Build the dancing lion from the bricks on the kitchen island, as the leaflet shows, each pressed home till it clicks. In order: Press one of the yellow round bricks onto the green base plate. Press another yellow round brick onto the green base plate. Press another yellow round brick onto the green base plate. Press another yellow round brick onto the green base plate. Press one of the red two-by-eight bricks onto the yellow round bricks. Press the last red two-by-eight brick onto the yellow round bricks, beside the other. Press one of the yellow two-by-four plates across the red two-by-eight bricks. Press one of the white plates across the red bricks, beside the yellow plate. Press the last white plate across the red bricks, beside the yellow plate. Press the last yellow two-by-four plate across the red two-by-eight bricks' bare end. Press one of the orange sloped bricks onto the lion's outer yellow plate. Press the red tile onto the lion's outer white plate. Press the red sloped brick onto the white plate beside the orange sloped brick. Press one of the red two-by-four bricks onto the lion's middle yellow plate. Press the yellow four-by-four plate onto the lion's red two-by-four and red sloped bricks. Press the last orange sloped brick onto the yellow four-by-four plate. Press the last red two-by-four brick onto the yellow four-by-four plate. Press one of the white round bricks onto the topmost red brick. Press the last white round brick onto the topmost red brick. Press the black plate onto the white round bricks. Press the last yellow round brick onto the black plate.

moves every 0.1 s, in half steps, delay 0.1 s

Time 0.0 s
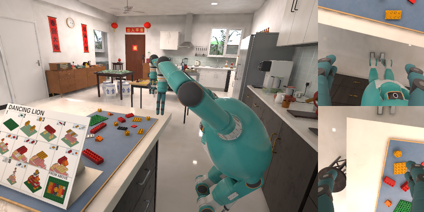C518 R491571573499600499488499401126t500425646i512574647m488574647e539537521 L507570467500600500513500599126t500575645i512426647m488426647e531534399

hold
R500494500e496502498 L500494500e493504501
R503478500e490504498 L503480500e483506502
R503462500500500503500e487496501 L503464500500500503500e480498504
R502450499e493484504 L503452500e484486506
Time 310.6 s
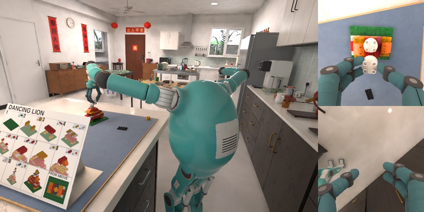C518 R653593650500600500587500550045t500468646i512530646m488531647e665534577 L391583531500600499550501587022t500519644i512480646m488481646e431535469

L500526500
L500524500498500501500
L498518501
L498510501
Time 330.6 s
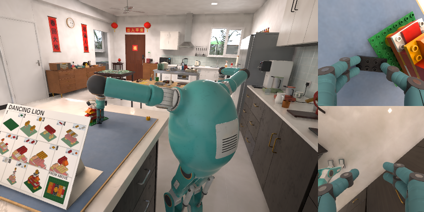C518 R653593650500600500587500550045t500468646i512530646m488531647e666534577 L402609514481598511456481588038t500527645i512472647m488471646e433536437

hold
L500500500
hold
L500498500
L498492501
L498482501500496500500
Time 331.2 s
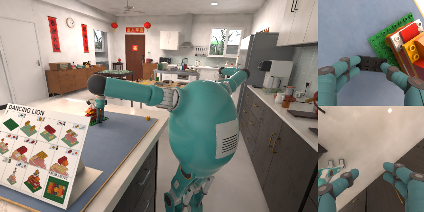C518 R652593650500600500587500550045t500468646i512530646m488531647e665534577 L402608514481598511456481588038t500527645i512472647m488471646e433536436

L497468505500490497500
L492454509498486494500
L489440515496480493500
L486432517498472491500
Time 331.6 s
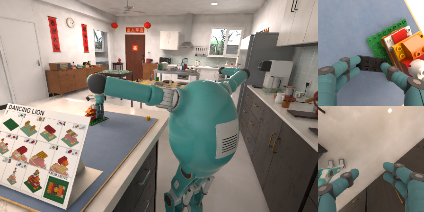C518 R653593650500600500587500550045t500468646i512530646m488531647e665534577 L401599515483598509449484584038t500527645i512472647m488471646e433535438

L484428519496468490500
L481430521495466488500
L477442528496466490500
L471456533496466490500e495490568
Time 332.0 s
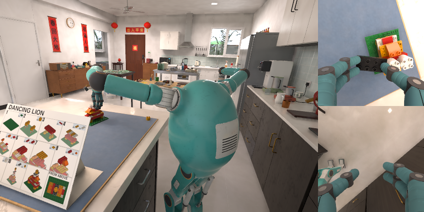C518 R653593650500600500587500550045t500468646i512530646m488531647e665534577 L398584519490599503429490569038t500527645i512472647m488471646e431534447

L463476540496466490500
L459492544499468490500
L462506541501474492500
L468510533500480494500
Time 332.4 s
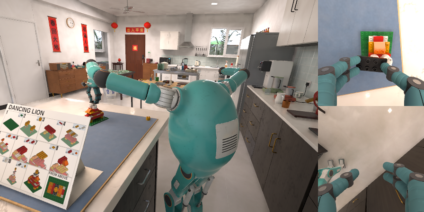C518 R653593650500600500587500550045t500468646i512530646m488531647e665534577 L390580528498600500413498550038t500527645i512472647m488471646e431533463

L480512523500486497500
L489510512500492500500
hold
L497502500
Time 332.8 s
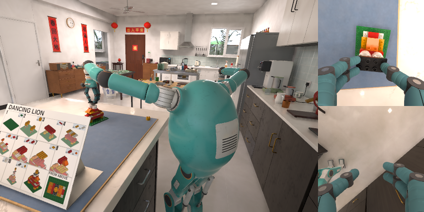C518 R652593650500600500587500550045t500468646i512530646m488531647e665534577 L386582532500600500409500542038t500527645i512472647m488471646e431535474

hold
hold
L502504499498500501500
L502506499497500503500
L502508499495502504500
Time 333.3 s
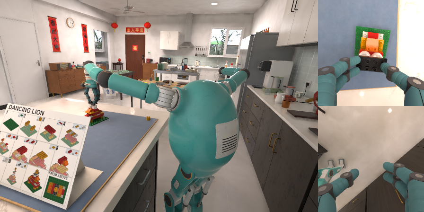C518 R653593650500600500587500550045t500468646i512530646m488531647e666534577 L386583532499600499409500542038t500527645i512472647m488471646e431535474

L503508497495502504500
L502506499
hold
L500502500
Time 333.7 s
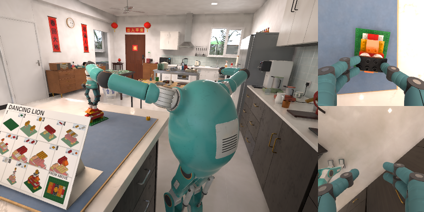C518 R653593650500600500587500550045t500468646i512530646m488531647e665534577 L386584532497600497410499543038t500527645i512472647m488471646e431536473

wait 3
Lt500474489i500522493m500518495
L500502500t500470486i500525491m500521493
L500506500t500469486i500526491m500522493
L500510500
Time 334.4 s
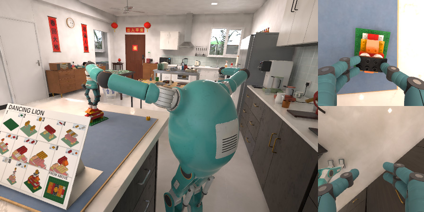C518 R652593650500600500587500550045t500468646i512530646m488531647e665534577 L387584532497600497410499543038t500527645i512472647m488471646e431536473

L502514499
L500518500
L500526500
L500532500
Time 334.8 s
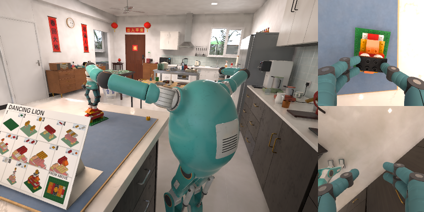C518 R653593650500600500587500550045t500468646i512530646m488531647e665534577 L387585532497600497410498543038t500527645i512472647m488471646e431536473

L500532500
L500532500
L497528500
L497524500
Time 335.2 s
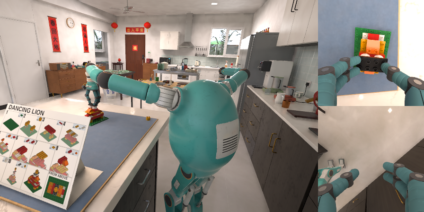C518 R653593650500600500587500550045t500468646i512530646m488531647e665534577 L387586532497600498410498543038t500528645i512473646m488472645e431537473

L497516500
L497508500
L498506501500498500500
L500504500
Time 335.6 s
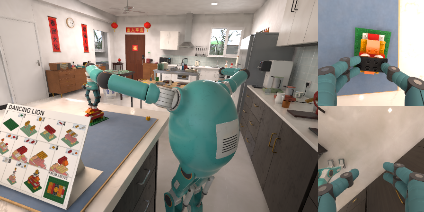C518 R653593650500600500587500550045t500468646i512530646m488531647e665534577 L387586532497600497410499543038t500528645i512473647m488472646e431537473

hold
hold
hold
hold
Lt500471489i500523493m500519495
